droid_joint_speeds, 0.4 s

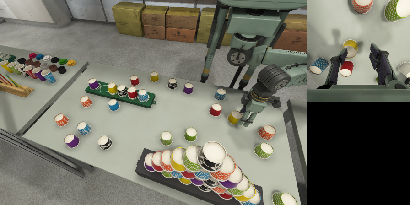R joints -77 98 71 132 -109 -98 33, 556 55 904, 0 -1 -100, 100 -1 0, 63. Torso joints 608. Base. Camera 1037 -183 1517, -57 -25 -78, -33 94 -7

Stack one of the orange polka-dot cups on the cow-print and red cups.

[-0.47, -0.03, 0.11, -0.22, 0.12, 0.00, 0.71, 0.48, 0.000, 0.000, 0.000, 0.000]
